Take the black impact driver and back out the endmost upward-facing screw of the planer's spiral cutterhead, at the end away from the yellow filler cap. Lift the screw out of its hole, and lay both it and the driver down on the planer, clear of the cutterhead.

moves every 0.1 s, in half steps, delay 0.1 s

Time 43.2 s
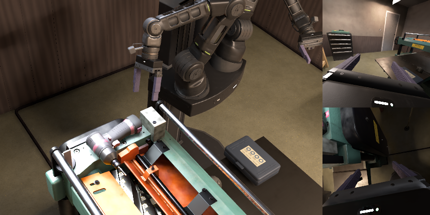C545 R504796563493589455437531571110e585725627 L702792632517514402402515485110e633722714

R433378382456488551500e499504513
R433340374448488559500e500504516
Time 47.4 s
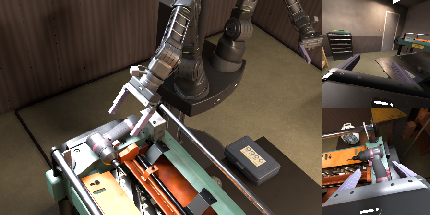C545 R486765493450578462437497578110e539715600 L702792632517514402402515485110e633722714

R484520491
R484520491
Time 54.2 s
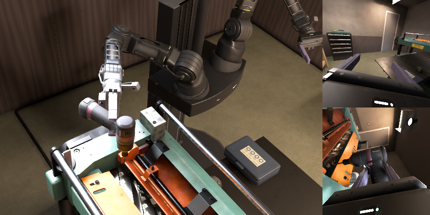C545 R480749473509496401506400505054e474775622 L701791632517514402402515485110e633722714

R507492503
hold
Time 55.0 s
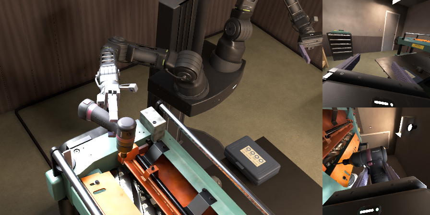C545 R480750473513495401509401507054e473782620 L701791632517514402402515485110e632723714

hold
hold
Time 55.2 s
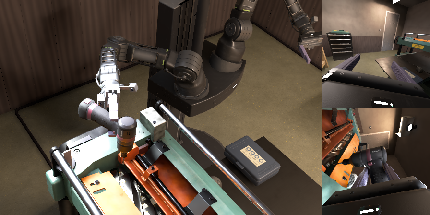C545 R481749473513495401509401507054e473782620 L701791632517514402402515485110e632723714

hold
hold
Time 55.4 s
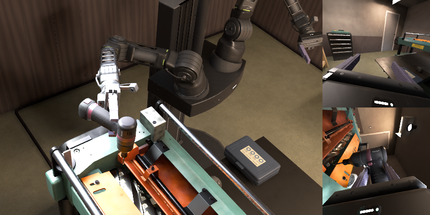C545 R481749473513495401509401507054e473782620 L701791632517514402402515485110e632723714

hold
hold
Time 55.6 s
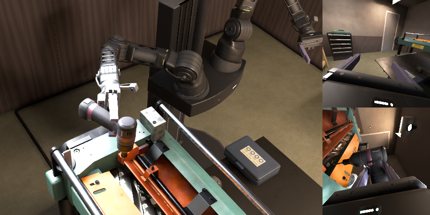C545 R481749473513495401509401507054e473782620 L701791632517514402402515485110e632723714

hold
hold
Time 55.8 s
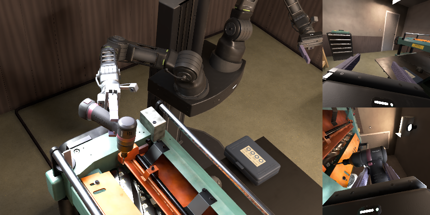C545 R481749473513495401509401507054e473782620 L701791632517514402402515485110e632723714

hold
hold
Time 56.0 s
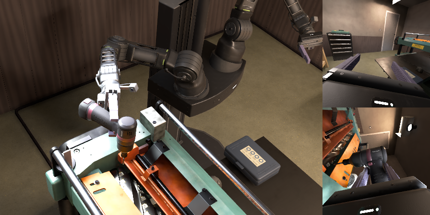C545 R481749473513495401509401507054e473782620 L701791632517514402402515485110e632723714

hold
R502514502500500502500e501496506
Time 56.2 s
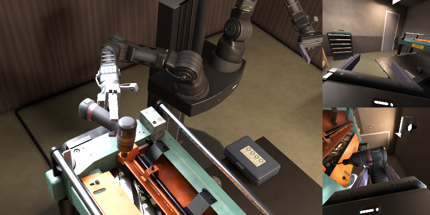C545 R481749473513495401509401507054e473782620 L701791632517514402402515485110e632723714

R502532500501500504500e502494510
R500536500499500504500e502500508
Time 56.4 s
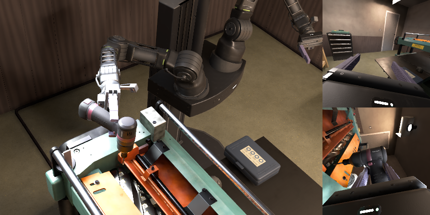C545 R481751473513495401509401506054e473781620 L701791632517514402402515485110e632722714

R500528500e500508508
R500520500e498512502
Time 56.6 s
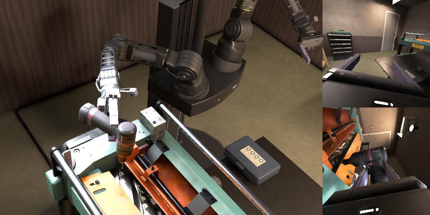C545 R481756472513495401511401506054e473781621 L701792632517514402402515485110e632723714

R502514500e498512502
R502508502e500506498
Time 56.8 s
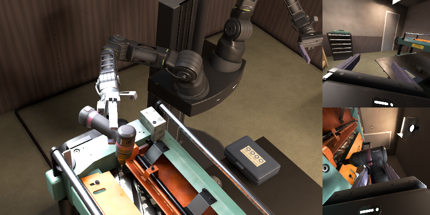C545 R480758472513495401512401506054e473782622 L701791632517514402402515485110e633722714

Re500502500
hold
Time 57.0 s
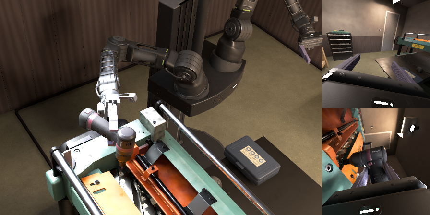C545 R480760472513495401511401506054e473783622 L701791632517514402402515485110e633722714

hold
hold
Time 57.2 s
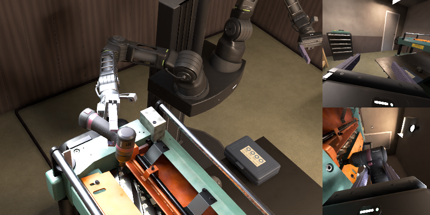C545 R480760472513495401511401506054e473783622 L701791632517514402402515485110e632723714

hold
hold
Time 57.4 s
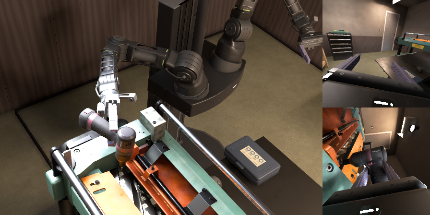C545 R480760472513495401511401506054e473783622 L701791632517514402402515485110e632723714

hold
hold
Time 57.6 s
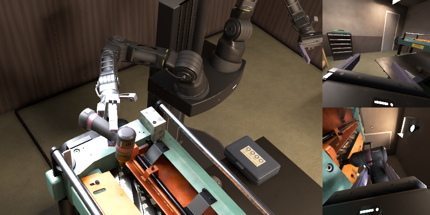C545 R480760472513495401511401506054e473783622 L701791632517514402402515485110e632723714

hold
hold
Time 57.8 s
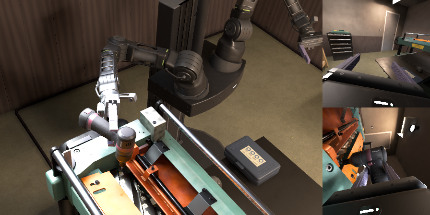C545 R480760472513496401511401506054e473783622 L701791632517514402402515485110e632723714

hold
R502498502
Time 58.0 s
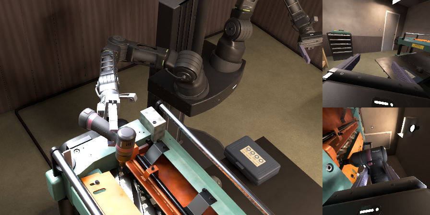C545 R480760472513496401511401506054e473783622 L701791632517514402402515485110e632723714

R500502500500500502500
R500504500
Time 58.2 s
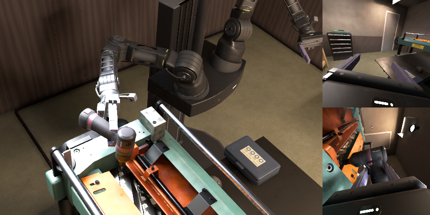C545 R480760472513495401511401506054e473783622 L701791632517514402402515485110e632723714

R500506500501502504500
hold
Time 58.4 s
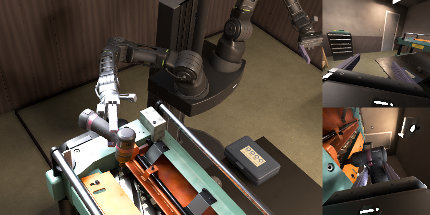C545 R480761472513496401512401506054e473784621 L701791632517514402402515485110e632723714

R502502502
hold
